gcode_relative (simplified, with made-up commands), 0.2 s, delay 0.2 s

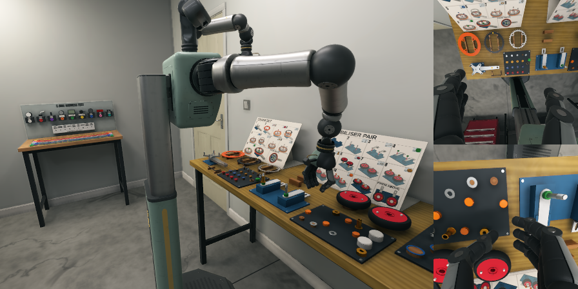R 443 -336 111, -2 11 -99, -16 98 11, 24, tips 0 -21 144, 23 19 146, 0 20 147, -23 19 146. L 431 224 528, 0 0 -100, 0 -100 0, 126, tips 0 76 145, 23 -74 147, 0 -74 147, -23 -74 147. Base. Camera -208 -980 495, 34 91 -24, 93 -36 -3

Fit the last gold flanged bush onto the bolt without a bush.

T1 G91 G1 X16.4 Y-42.5 Z-4.4 A-0.4 B0.0 C0.0 S24.0
